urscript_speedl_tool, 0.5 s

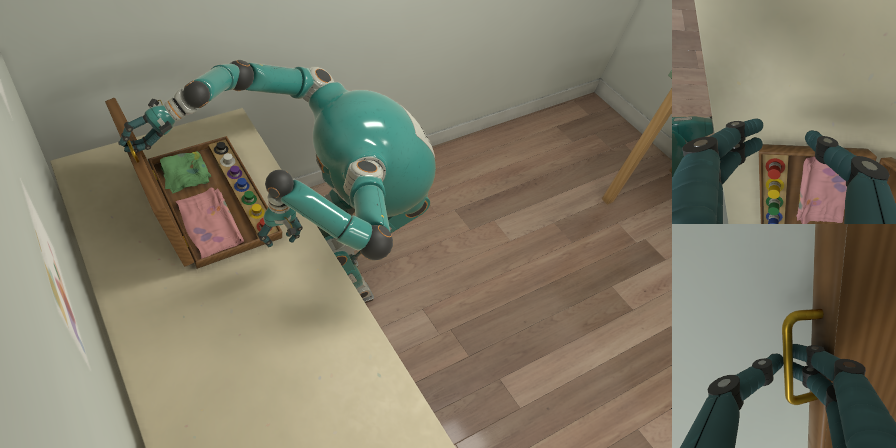R -483 1207 1216, -80 43 -42, 38 90 21, 3, tips 0 -9 145, 12 13 145, -12 9 147. L -53 1396 1056, 1 100 0, -89 1 -45, 46, tips 0 32 145, 12 -31 147, -12 -31 146. Base. Camera 1554, 6 78 62, 100 -8 0

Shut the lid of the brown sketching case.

speedl(in_tool([-0.001, 0.001, 0.000, 0.00, 0.00, 0.00]), a=5) # right
rq_move(254) # right
set_thumb([0.000, 0.040, -0.023]) # right
set_index([0.000, -0.040, -0.014]) # right
set_middle([0.000, -0.041, -0.015]) # right
speedl(in_tool([0.000, 0.000, 0.000, 0.00, 0.00, 0.00]), a=5) # left
rq_move(162) # left
set_thumb([0.000, 0.000, 0.000]) # left
set_index([0.000, 0.000, 0.000]) # left
set_middle([0.000, 0.000, 0.000]) # left
set_base([0.000, 0.000, 0.000])
